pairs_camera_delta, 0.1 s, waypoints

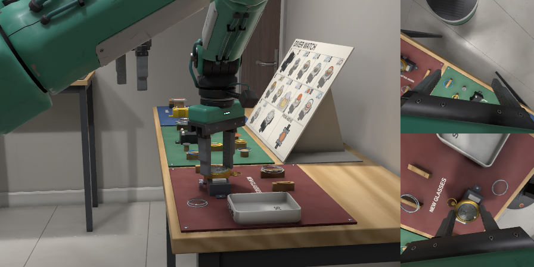R 32 62 963, 0 97 23, -71 17 -69, 52. L -154 -116 1123, 0 97 23, -49 -20 85, 110. Camera 329, 0 -97 -23

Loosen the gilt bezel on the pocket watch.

R: position x=+0 y=+0 z=+0 rotation rx=-0.3 ry=-23.7 rz=-5.4 grip=-10 | L: position x=+0 y=+0 z=-1 rotation rx=+0.1 ry=+0.0 rz=+0.0
